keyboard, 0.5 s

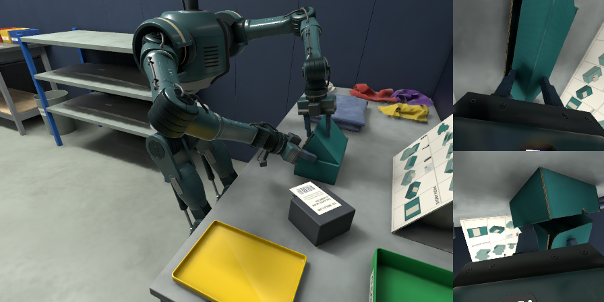R 270 452 731, 88 46 15, -17 1 99, 0. L 304 400 801, 19 98 -9, 86 -21 -46, 52. Base. Camera 1341, 0 50 86, 100 0 0

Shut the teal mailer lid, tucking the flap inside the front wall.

L> f10 w1 k2 l3 x2
